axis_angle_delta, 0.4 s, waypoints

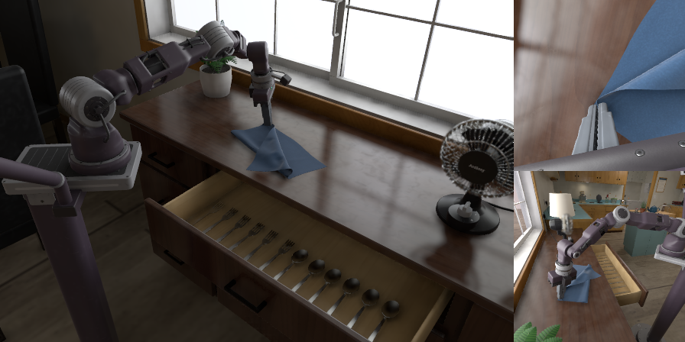R 522 455 177, 13 15 -98, -29 -94 -18, 2. Camera 387 -815 856, 6 82 -57, 100 -7 0

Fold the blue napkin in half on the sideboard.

position: 0.0 0.0 0.0; gripper: 3.0
